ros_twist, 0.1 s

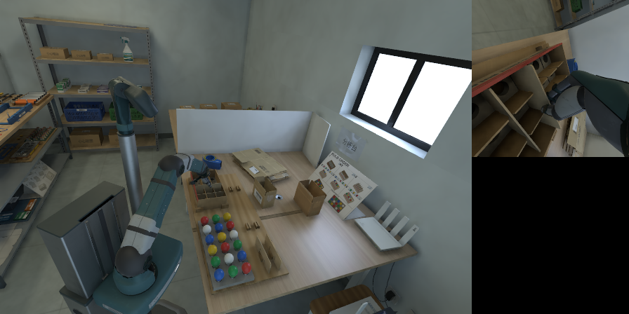R 26 695 857, 43 21 -88, -64 76 -13, 0, tips 15 38 124, 24 53 126, 7 51 125. Base. Camera 482 -369 1761, -24 83 -51, 94 33 10

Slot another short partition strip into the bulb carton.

twist: {linear: {x: 0.000, y: 0.000, z: 0.000}, angular: {x: 0.00, y: 0.00, z: 0.00}}
gripper: {position: 0.000}
thumb: {thumb_x: 0.000, thumb_y: 0.000, thumb_z: 0.000}
index: {index_x: 0.000, index_y: 0.000, index_z: 0.000}
middle: {middle_x: 0.000, middle_y: 0.000, middle_z: 0.000}
cmd_vel: {linear: {x: 0.000, y: 0.000}, angular: {z: 0.00}}
